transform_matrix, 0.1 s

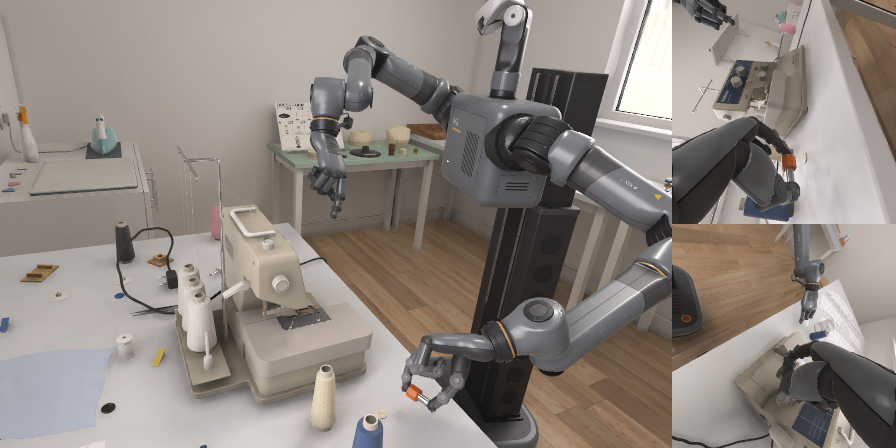R 516 145 999, 40 -12 -91, -42 86 -30, 0, tips 35 77 95, 30 110 121, 6 40 65, -13 38 60. L 368 529 795, 55 37 -75, -74 62 -24, 20, tips 17 -21 123, 26 -70 125, 6 -45 64, -14 -42 57. Base. Camera 605 1051 1312, -14 -91 -38, -99 12 6
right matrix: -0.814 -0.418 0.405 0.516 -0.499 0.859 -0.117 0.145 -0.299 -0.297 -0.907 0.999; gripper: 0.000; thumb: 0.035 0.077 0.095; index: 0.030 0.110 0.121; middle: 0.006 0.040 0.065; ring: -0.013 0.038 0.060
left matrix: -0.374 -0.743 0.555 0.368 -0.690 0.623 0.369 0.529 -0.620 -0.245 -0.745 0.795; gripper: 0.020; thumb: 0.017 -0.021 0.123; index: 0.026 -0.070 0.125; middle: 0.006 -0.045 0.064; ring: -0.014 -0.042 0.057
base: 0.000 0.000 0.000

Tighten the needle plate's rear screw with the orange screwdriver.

right matrix: -0.813 -0.417 0.405 0.517 -0.499 0.859 -0.117 0.145 -0.299 -0.297 -0.907 1.000; thumb: 0.035 0.077 0.094; index: 0.029 0.110 0.120
left matrix: -0.400 -0.696 0.597 0.355 -0.601 0.691 0.403 0.531 -0.692 -0.198 -0.694 0.783; gripper: 0.005; thumb: 0.019 -0.034 0.121; index: 0.025 -0.058 0.122; ring: -0.013 -0.043 0.057
